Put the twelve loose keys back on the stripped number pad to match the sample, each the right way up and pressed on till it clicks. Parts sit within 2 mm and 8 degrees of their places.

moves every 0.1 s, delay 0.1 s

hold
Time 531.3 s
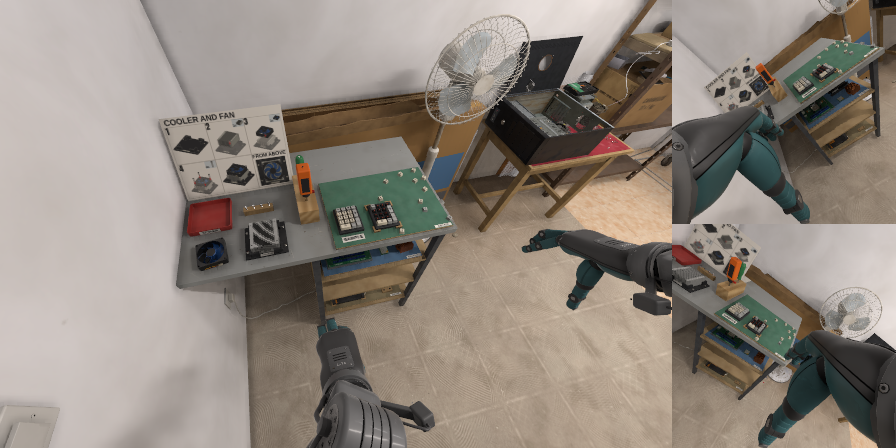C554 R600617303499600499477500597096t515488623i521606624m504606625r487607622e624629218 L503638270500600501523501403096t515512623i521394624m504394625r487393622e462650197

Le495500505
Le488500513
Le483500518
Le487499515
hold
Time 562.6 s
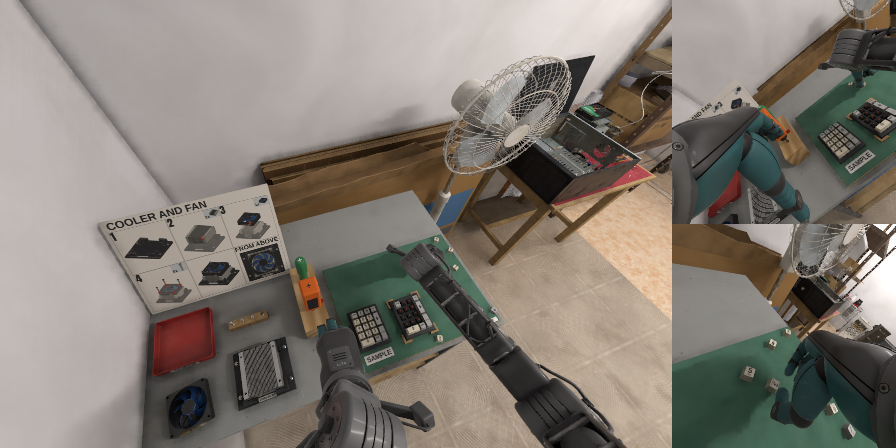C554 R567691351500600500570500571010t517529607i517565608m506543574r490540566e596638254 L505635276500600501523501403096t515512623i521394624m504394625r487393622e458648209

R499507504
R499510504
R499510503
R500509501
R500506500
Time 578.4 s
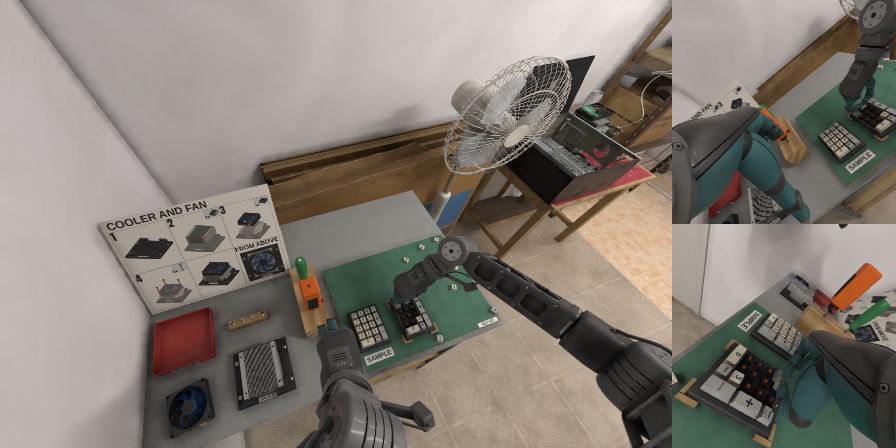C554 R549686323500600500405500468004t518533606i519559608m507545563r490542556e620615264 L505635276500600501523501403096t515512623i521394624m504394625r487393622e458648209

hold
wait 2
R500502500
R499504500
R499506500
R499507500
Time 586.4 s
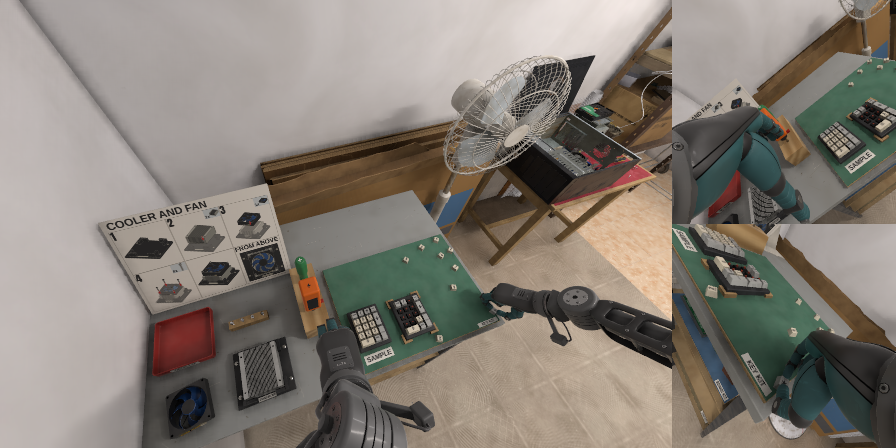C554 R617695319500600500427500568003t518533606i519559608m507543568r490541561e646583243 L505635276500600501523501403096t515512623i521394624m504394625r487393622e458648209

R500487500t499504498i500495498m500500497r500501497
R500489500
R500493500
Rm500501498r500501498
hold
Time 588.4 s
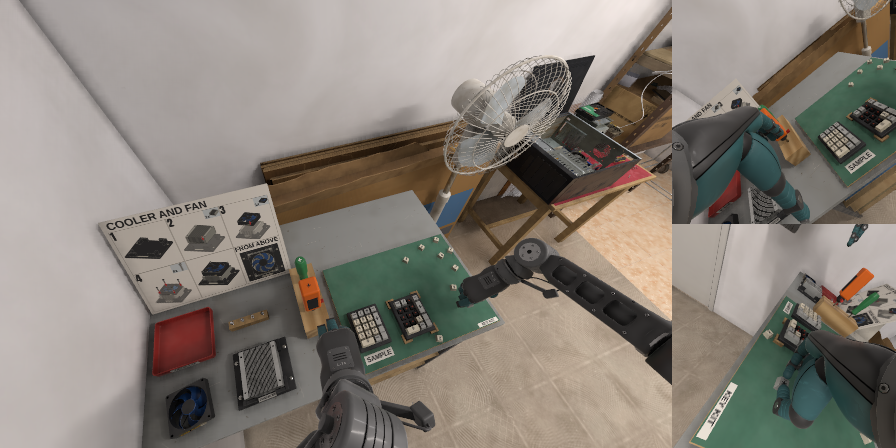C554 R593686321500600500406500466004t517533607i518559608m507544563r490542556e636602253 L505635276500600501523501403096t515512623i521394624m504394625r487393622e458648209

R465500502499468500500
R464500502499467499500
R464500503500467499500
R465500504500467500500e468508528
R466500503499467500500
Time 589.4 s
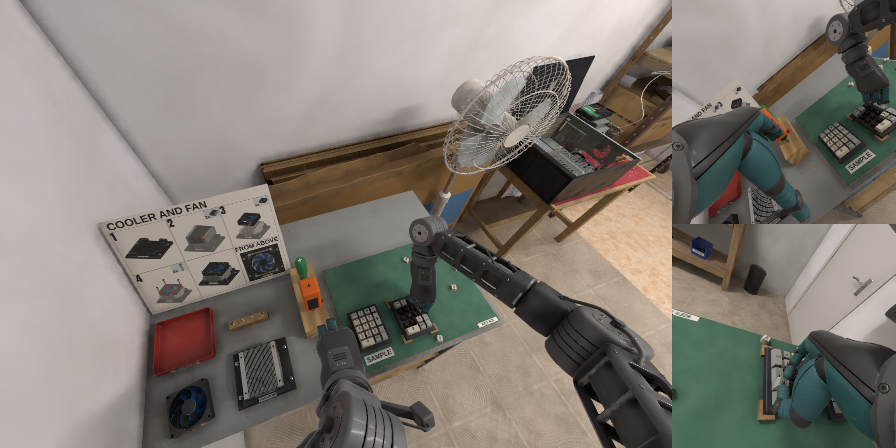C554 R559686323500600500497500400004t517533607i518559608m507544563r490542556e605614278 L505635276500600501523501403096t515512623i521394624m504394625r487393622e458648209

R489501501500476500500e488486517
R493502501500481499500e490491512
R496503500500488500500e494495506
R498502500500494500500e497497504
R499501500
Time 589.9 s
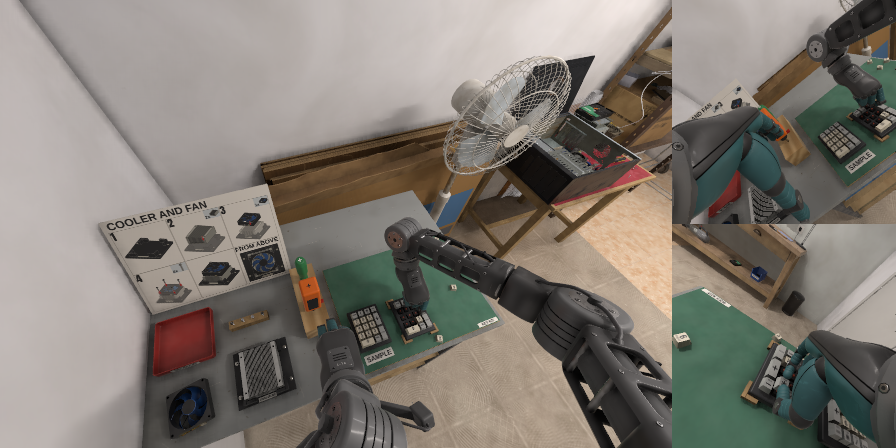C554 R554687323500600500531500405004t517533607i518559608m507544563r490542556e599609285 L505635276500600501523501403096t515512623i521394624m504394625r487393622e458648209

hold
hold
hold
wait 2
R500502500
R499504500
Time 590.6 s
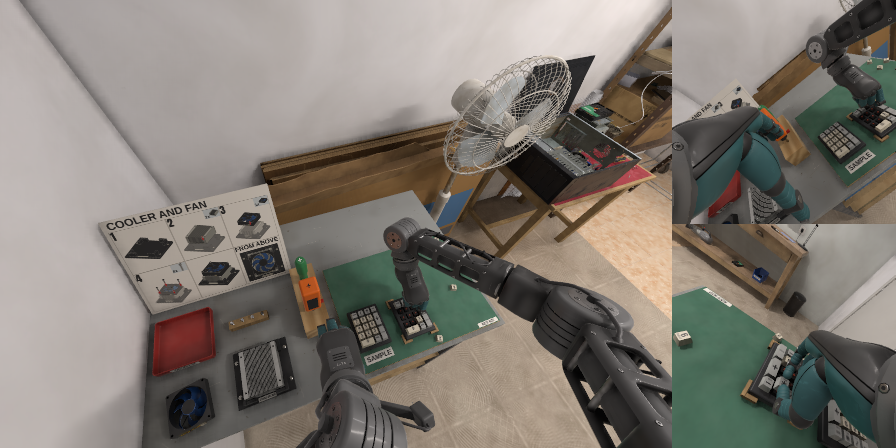C554 R554687324500600500532500405004t517533607i518559608m507544563r490542556e598609285 L505635276500600501523501403096t515512623i521394624m504394625r487393622e458648209

R498506500
R498507500500501500500
R499506500
R500504500
R500502500
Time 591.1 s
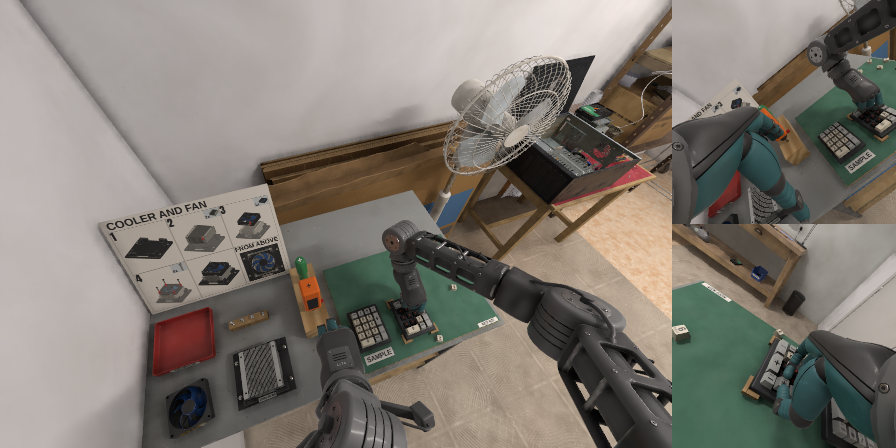C554 R553690323500600500531500405004t517533607i518559608m507544563r490542556e597610285 L505635276500600501523501403096t515512623i521394624m504394625r487393622e458648209

hold
hold
hold
Rt500502499i500497499
Rt500501500i500499500
Rt500498500i500502500
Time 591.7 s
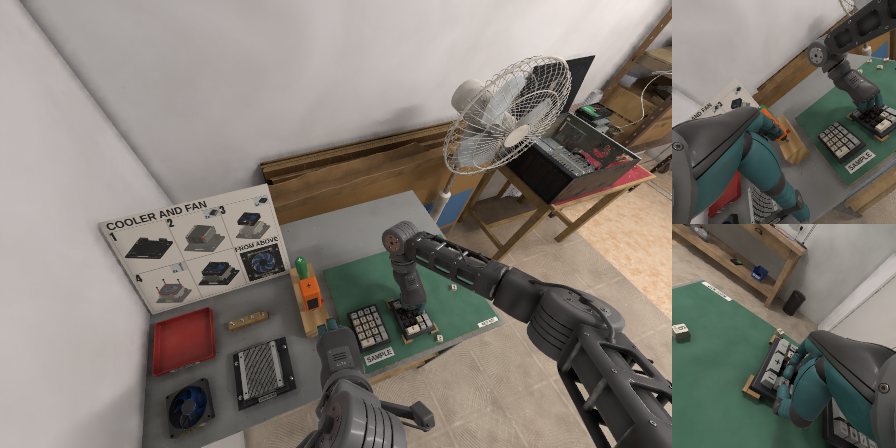C554 R553690323500600500531500405004t517533607i518559608m507544563r490542556e597610285 L505635276500600501523501403096t515512623i521394624m504394625r487393622e458648209

Rt500495501i499505499
Rt500495500
Rt500498500i499504500m500499505r500499504
Rm500498507r500499505
Ri500501500m500499507r500499505
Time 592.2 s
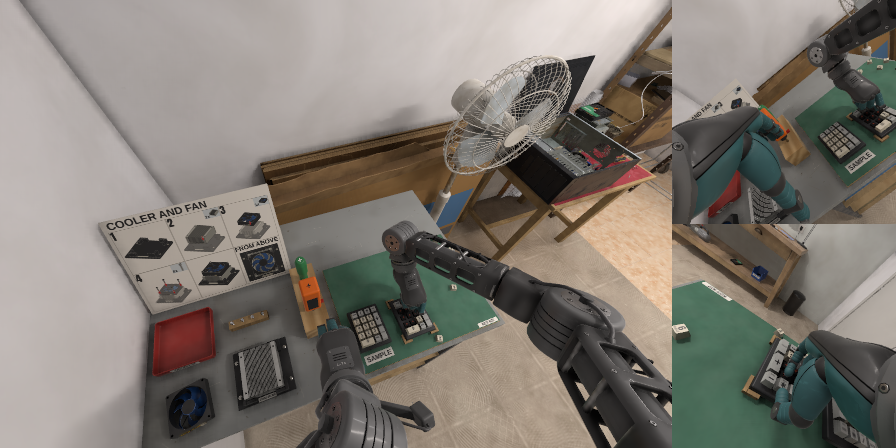C554 R553690323500600500531500405010t517528607i518564608m507544566r490542558e597610285 L505635276500600501523501403096t515512623i521394624m504394625r487393622e458648209

Rm499500506r500499506
Rr500499505
R500499500m500501503
R500496500r500500502
R499494502
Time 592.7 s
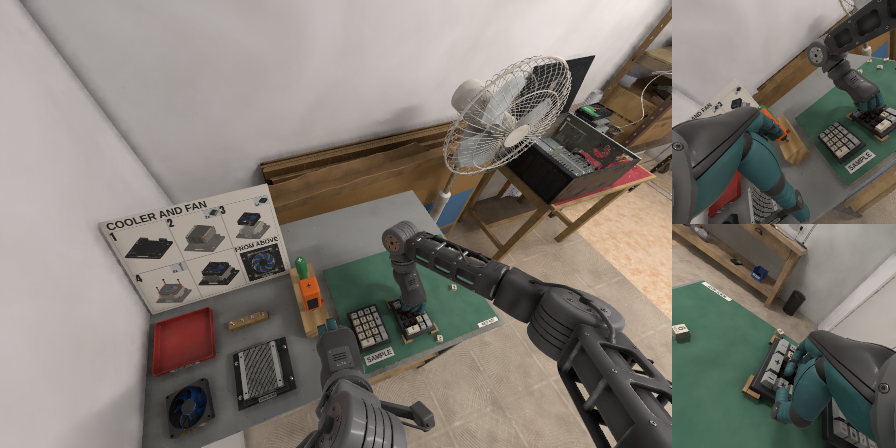C554 R553690323500600500531500405010t517529607i518565607m506543573r490540565e597610285 L505635276500600501523501403096t515512623i521394624m504394625r487393622e458648209

R498496507502500501500
R497498509503500501500
R498500509504500501500
R498503507503500501500
R499506503
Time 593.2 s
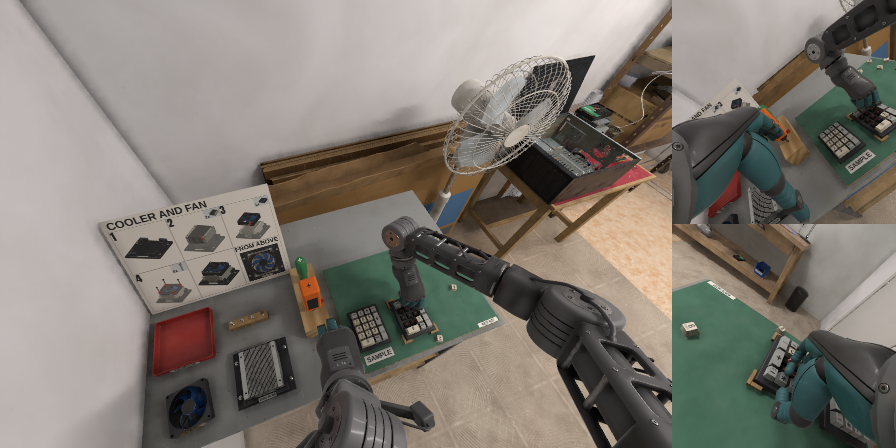C554 R552689327499600505531505405010t517529607i518565607m507544574r490540566e597609286 L505635276500600501523501403096t515512623i521394624m504394625r487393622e458648209

R499506500
R500505500
R500504500i500500501
hold
hold
R500499500
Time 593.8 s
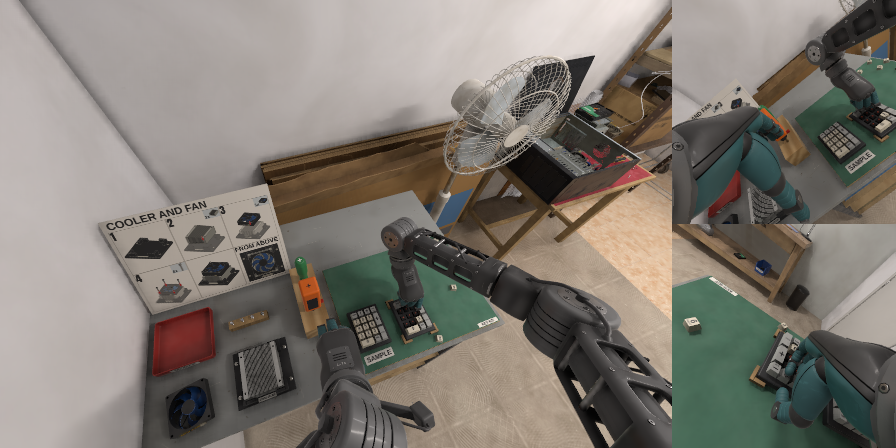C554 R552691328498600505531505405010t517529607i518565606m507544574r490540566e595610286 L505635276500600501523501403096t515512623i521394624m504394625r487393622e458648209

R502494500i499500502
R509490502500502500500i499500502
R519488505500506500500i499500500
R537492509499512500500i500500499
R554497513498517500500
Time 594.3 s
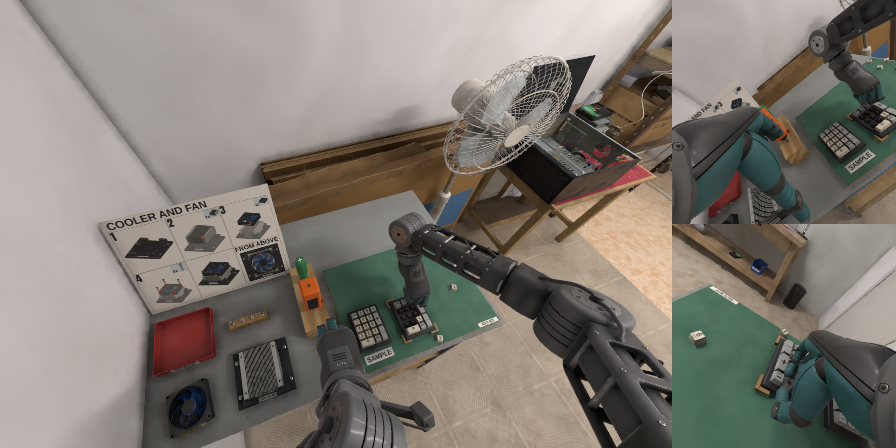C554 R557686329499600505526505403010t517529607i517565609m507544574r490540566e599608286 L505635276500600501523501403096t515512623i521394624m504394625r487393622e458648209

R564500515497520500500
R563501516497521500500e513491498
R550505512498517500500
R534508509499511500500
R516511503499505500500
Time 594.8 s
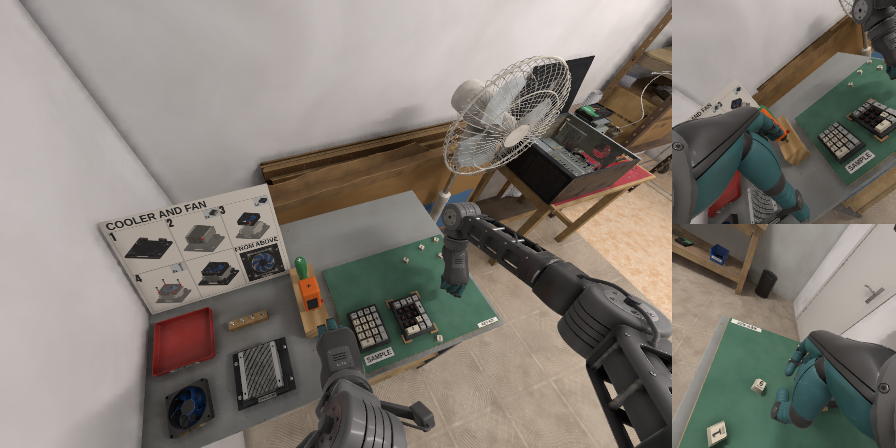C554 R586688336500600500493500400010t517529607i517565608m507544574r490540566e606605284 L505635276500600501523501403096t515512623i521394624m504394625r487393622e458648209

R505509501
R500505501
hold
hold
hold
R502503499
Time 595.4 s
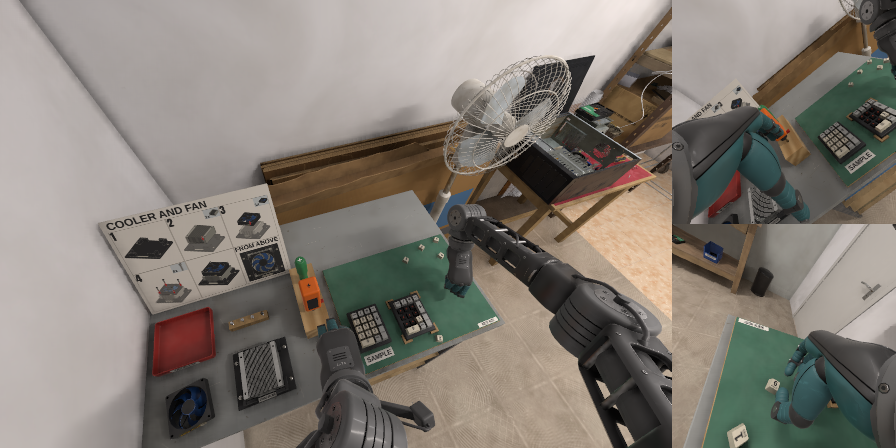C554 R589691337500600500491500400010t517529607i517565608m507544574r490540566e604606284 L505635276500600501523501403096t515512623i521394624m504394625r487393622e458648209

R503506498
R503510498
R503511498
R502510499
R501508500
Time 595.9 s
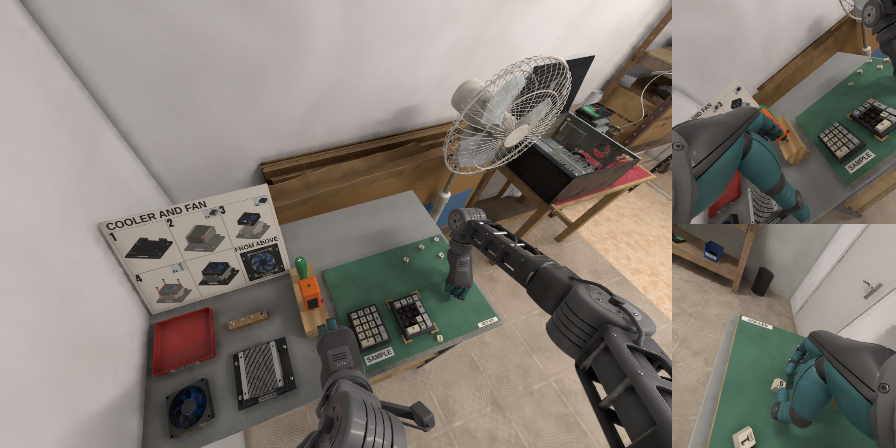C554 R590694336500600500491500400010t517529607i517565608m507544574r490540566e603607284 L505635276500600501523501403096t515512623i521394624m504394625r487393622e458648209

hold
hold
hold
Rt500505500i500495500
hold
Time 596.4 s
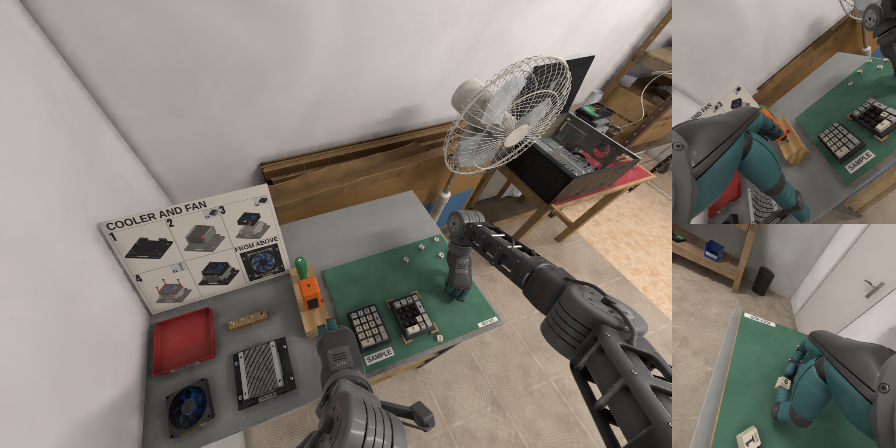C554 R590696336500600500491500400010t517529607i518565608m507544574r490540566e602608285 L505635276500600501523501403096t515512623i521394624m504394625r487393622e458648209

hold
Ri500495500
Rt500501500i500495500
Rt500498499i500499499
Rt501501498i501498498m500500498r500500498
Rt501503497i501497497m500500497r500500497
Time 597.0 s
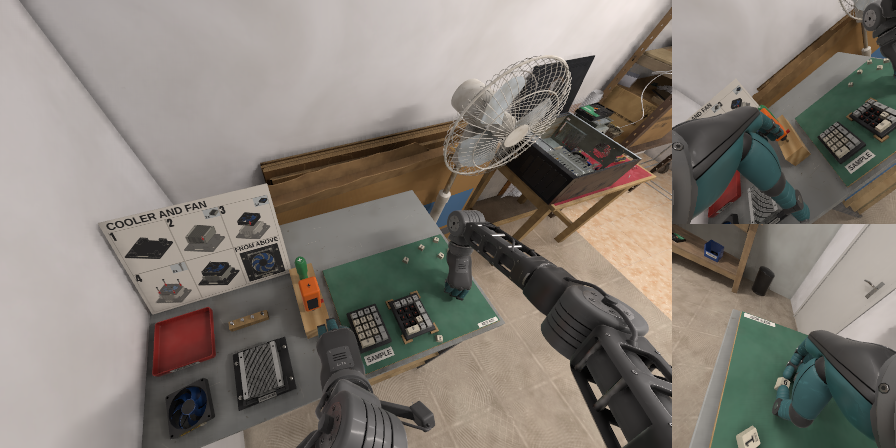C554 R590696336500600500491500400004t517532607i518559608m507544574r490540566e602608284 L505635276500600501523501403096t515512623i521394624m504394625r487393622e458648209

Rm500500497
Rt500504498i501495498m500500497r500500497
R499498500m500500497r500500497
R499495500m500500497
R500492500m500500497r500500497
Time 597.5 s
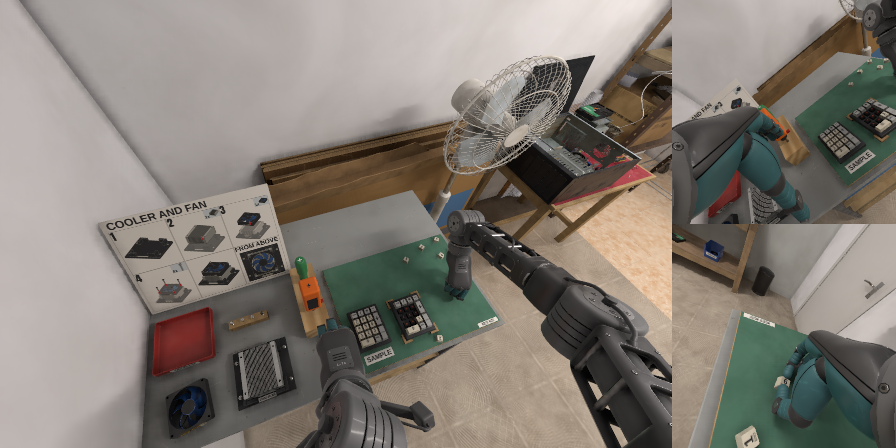C554 R590696336500600500491500400004t518533606i519559608m507544569r490540561e602608284 L505635276500600501523501403096t515512623i521394624m504394625r487393622e458648209

R501488500
R501487499m500500497r500501497
R500489500
R500493500m500500497r500501498
hold
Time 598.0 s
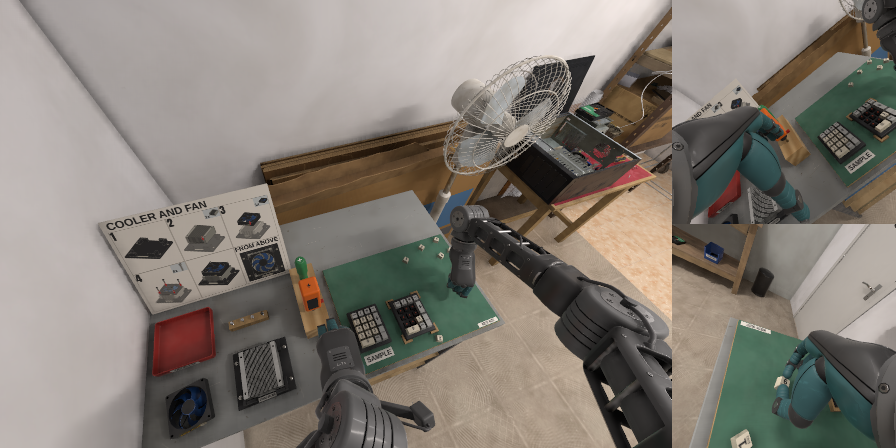C554 R590690336500600500491500400004t518533606i519559608m507544565r490541557e606606283 L505635276500600501523501403096t515512623i521394624m504394625r487393622e458648209

hold
Rm500501499r500501499
hold
R499499500500501500500
R499498499500502500500
R498496498500505500500
R496494497500510500500
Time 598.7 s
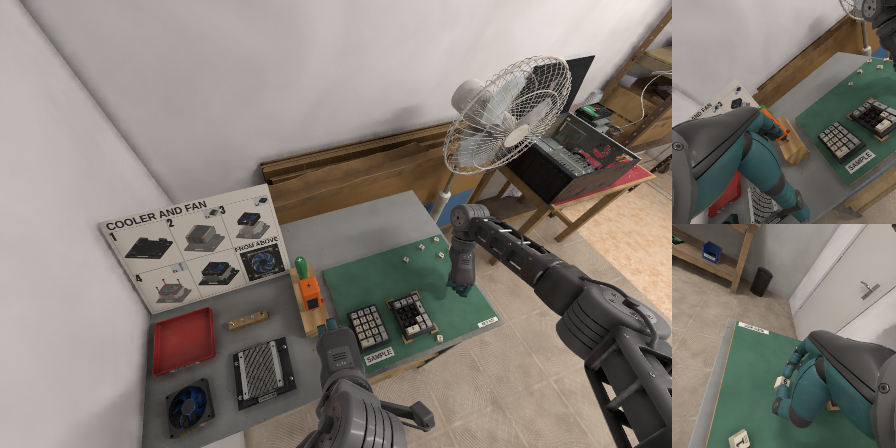C554 R590689336500600500489500401004t518533606i519559608m507545563r490543556e607605283 L505635276500600501523501403096t515512623i521394624m504394625r487393622e458648209

R494493496500517500500
R492494495500523500500
R491497494500528500500
R490499494501530501500e520499485
R489500493501531501500e522498483
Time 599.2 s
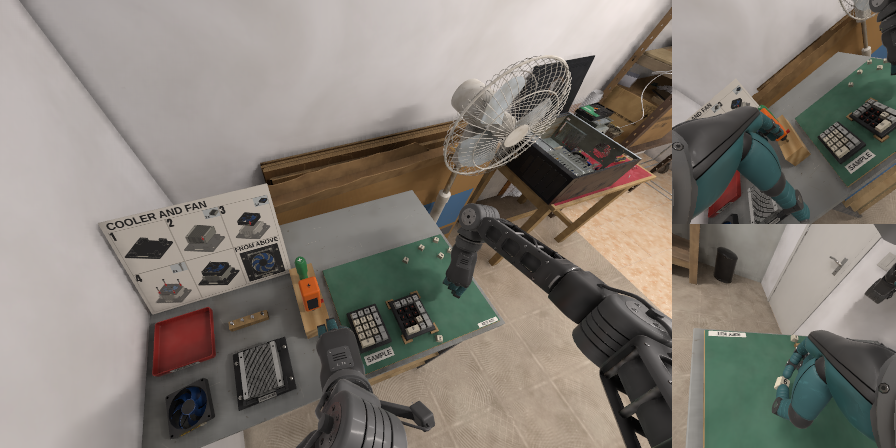C554 R586687334501600500458500409004t518533606i519559608m507545563r490543556e613606279 L505635276500600501523501403096t515512623i521394624m504394625r487393622e458648209

R488500492500531501500
R487500491500531501500
R486500491500531501500
R485500491500532501500
R484501491500532501500
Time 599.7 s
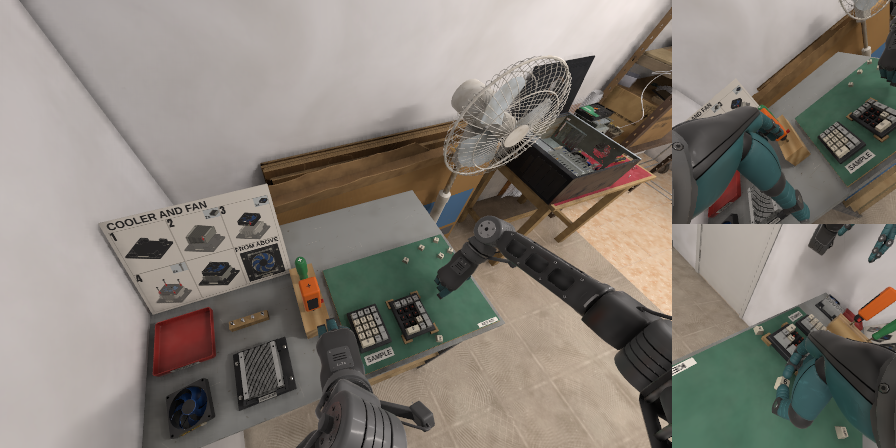C554 R580687330500600500416500446004t518533606i519559608m507545563r490543556e624605269 L505635276500600501523501403096t515512623i521394624m504394625r487393622e458648209

R485501490501531500500
R485500490501531500500
R484500490501531501500e519483483
R484501490500531501500
R486501491500531500500
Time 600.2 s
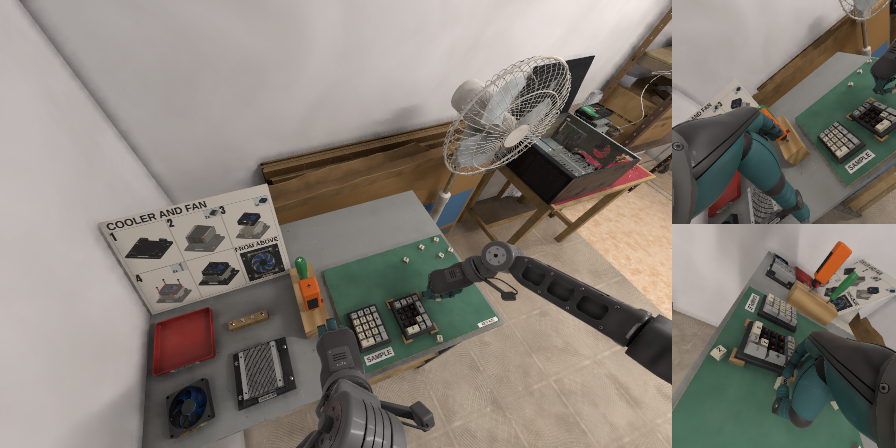C554 R572687325501600500400501500004t518533606i519559608m507545563r490543556e635600258 L505635276500600501523501403096t515512623i521394624m504394625r487393622e458648209

R486501491501531500500
R486501491501529501500
R487500492500527501500
R488500493500526501500e503504489
R488500494500526500500e501515484
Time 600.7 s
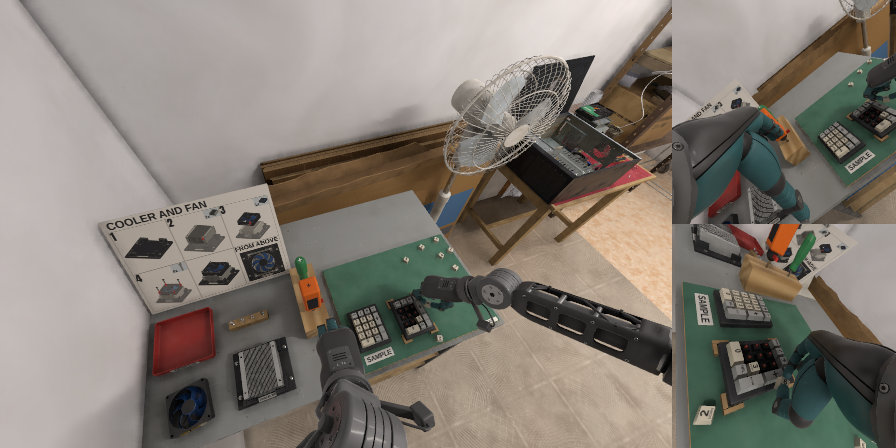C554 R565687320501600500414501550004t518533606i519559608m507545563r490543556e640593253 L505635276500600501523501403096t515512623i521394624m504394625r487393622e458648209

R489501493500527500500e499523480
R490500495501528500500e496526480
R491499496501528500500e493528481
R492500497501525500500
R494501497501521500500
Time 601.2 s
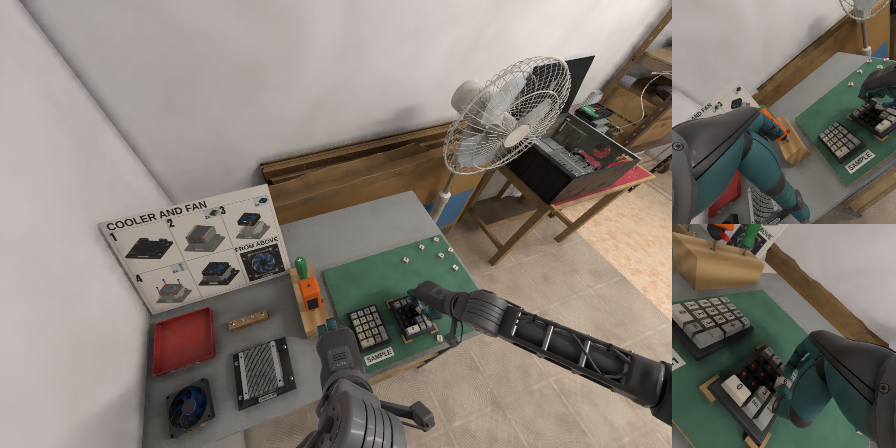C554 R560687317500600499447501585004t518533606i519559608m507545563r490543556e638604244 L505635276500600501523501403096t515512623i521394624m504394625r487393622e458648209

R496502498501514500500
R497502498500508500500
R498502500
R499501500500501499500
hold
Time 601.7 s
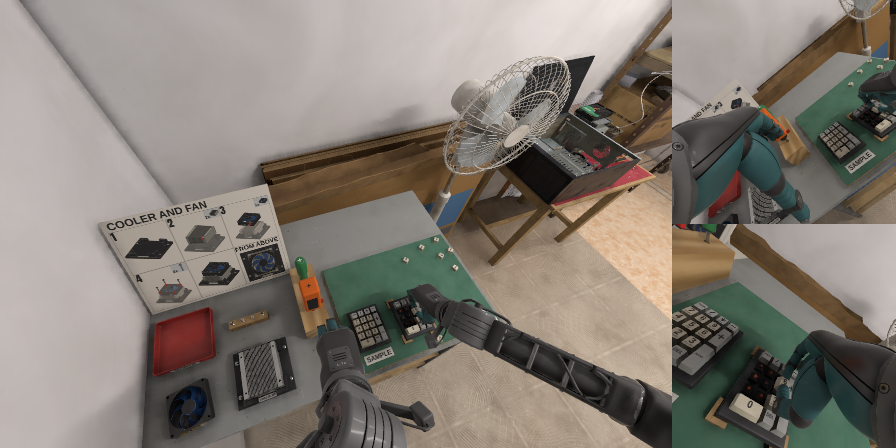C554 R557687316499600500468500595004t518533606i519559608m507545563r490543556e635612240 L505635276500600501523501403096t515512623i521394624m504394625r487393622e458648209

hold
hold
R501502500
R501503499
R502504499
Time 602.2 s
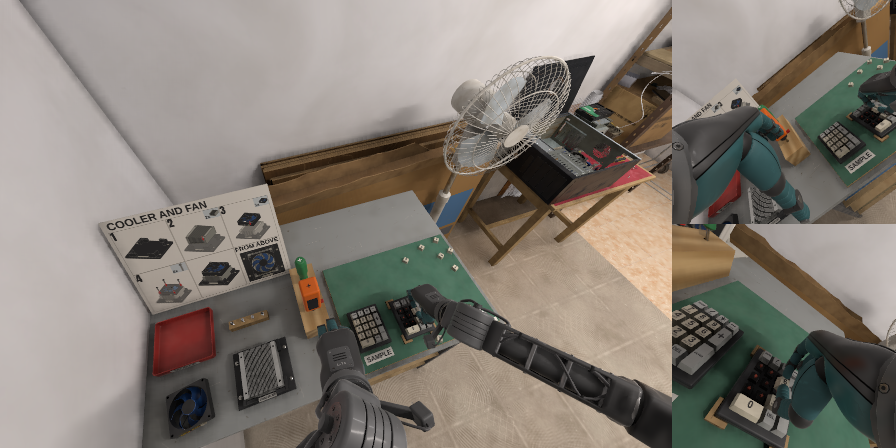C554 R558688316500600500468500595004t518533606i519559608m507545563r490543556e635613240 L505635276500600501523501403096t515512623i521394624m504394625r487393622e458648209

R501505499500501500500
R501505500
hold
R500501500
hold
hold
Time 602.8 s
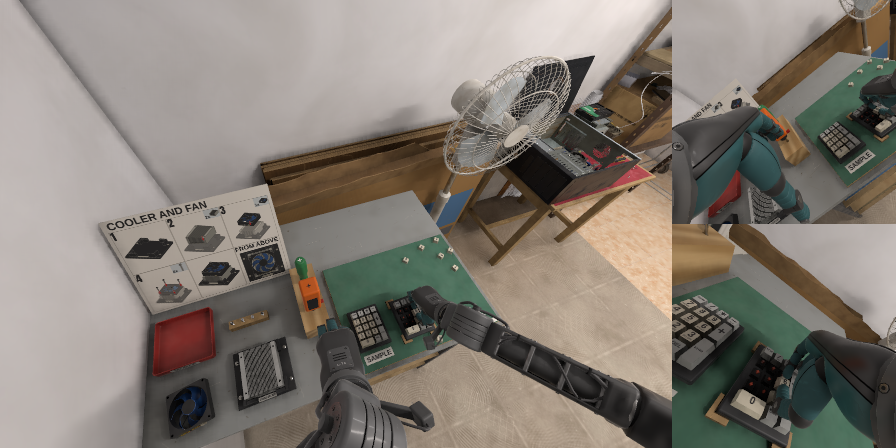C554 R558690316501600500468500595004t518533606i519559608m507545563r490543556e634614239 L505635276500600501523501403096t515512623i521394624m504394625r487393622e458648209

hold
Rt500502499i500496498
Rt500501500i500499500
Rt500499500i500501500
Rt500496500i500504500
Rt500495500i500505500
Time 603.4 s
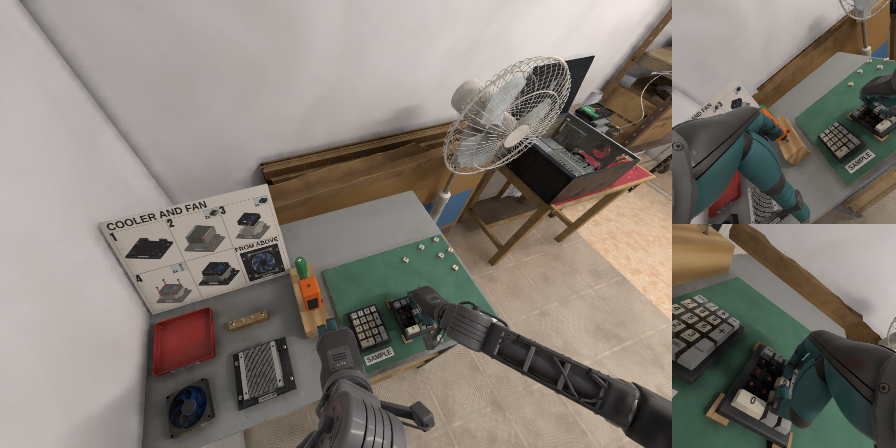C554 R558690316500600500469500595004t518533607i519559608m507545563r490543556e634614239 L505635276500600501523501403096t515512623i521394624m504394625r487393622e458648209

Rt500498500i500505500m500499503r500499502
Ri499502500m500499507r500499505
Ri499501500m500498507r500498508
Rm500499507
Rm500500505r500499505
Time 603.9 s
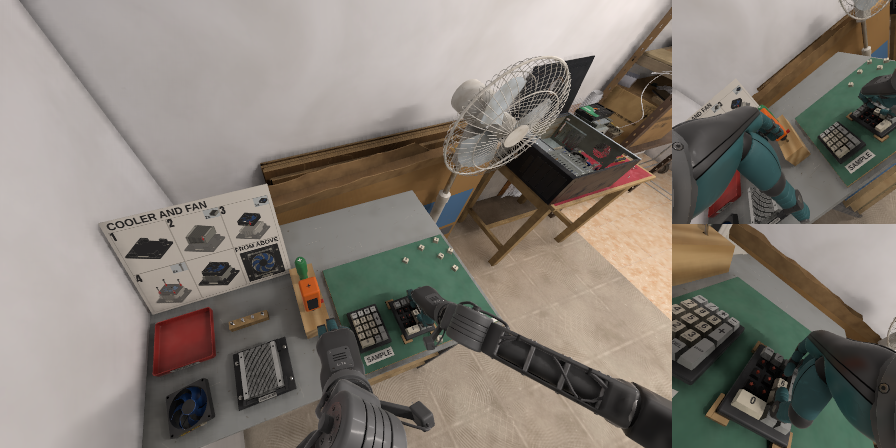C554 R558690316500600500469500595009t518529606i518564608m507544569r490541561e634614239 L505635276500600501523501403096t515512623i521394624m504394625r487393622e458648209

hold
R500498500
R500496499r500500501
R502496496499500500500m500500501
R503498492497500500500
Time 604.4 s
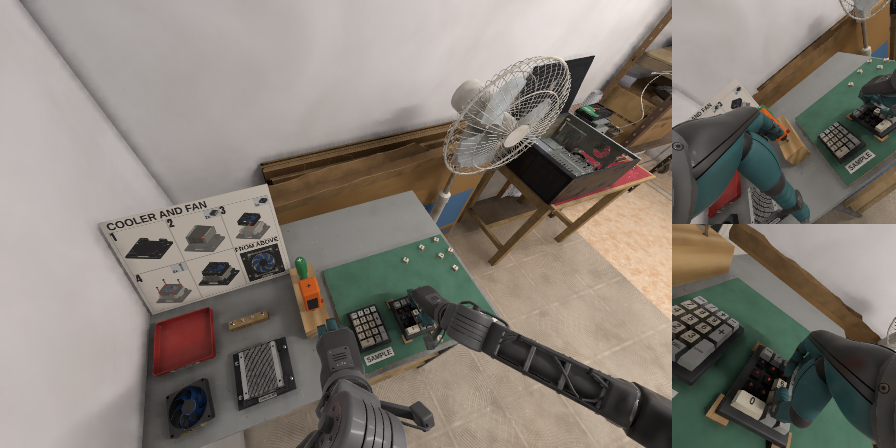C554 R558689316501600500469500595009t518530606i518565608m507543573r490540566e635613239 L505635276500600501523501403096t515512623i521394624m504394625r487393622e458648209

R504500491496500499500
R503501492497500499500
R501504495498500499500
R501506498
R500506500
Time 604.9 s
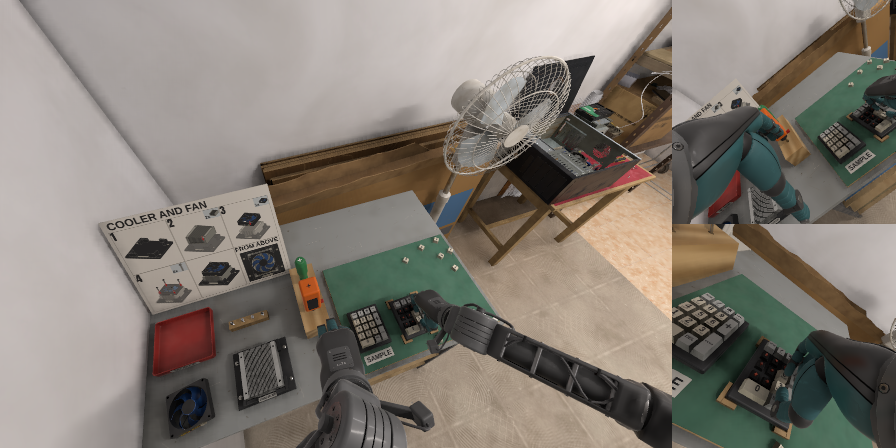C554 R560689312502600495469505595009t518530606i518565608m507543574r490540566e636611239 L505635276500600501523501403096t515512623i521394624m504394625r487393622e458648209

R500505500
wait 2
Ri499502502
hold
Ri499503502
R501499498
R501494499i499503503
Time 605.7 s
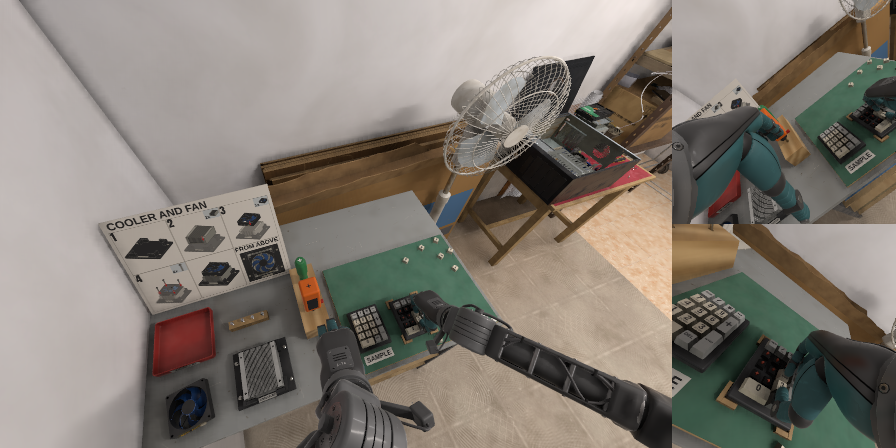C554 R559690312502600496468505595008t518530606i518563606m507543574r490540566e636612239 L505635276500600501523501403096t515512623i521394624m504394625r487393622e458648209

R505490506499503500500i499503502
R511488516500507500500i500499500
R522492532501513500500i500499499
R532497545502519500500i500498499
R539499554502523500500i500499499
